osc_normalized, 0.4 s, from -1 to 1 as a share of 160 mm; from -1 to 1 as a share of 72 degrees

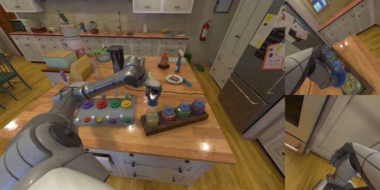R -19 -318 472, 0 0 -100, -93 -37 0, 30, tips 15 28 134, 25 74 135, 6 74 135, -11 74 131. L 542 268 1169, 0 0 -100, -68 73 0, 3, tips 16 -36 134, 17 -62 135, 7 -49 69, -11 -46 60. Base. Head 35 40. Camera 123 49 1599, 63 44 -64, 57 -82 0

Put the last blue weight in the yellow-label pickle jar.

[0.000, 0.000, 0.000, 0.000, 0.000, 0.000, 0.43, 0.000, 0.000, 0.000, 0.000, 0.000, 0.000, 0.000, 0.000, 0.000, 0.000, 0.000, 0.000, 0.006, -0.006, -0.129, 0.000, 0.000, 0.000, 1.00, 0.000, 0.000, 0.000, 0.000, 0.000, 0.000, 0.000, 0.000, 0.000, 0.000, 0.000, 0.000, 0.000, 0.000, 0.000, 0.000, 0.000]
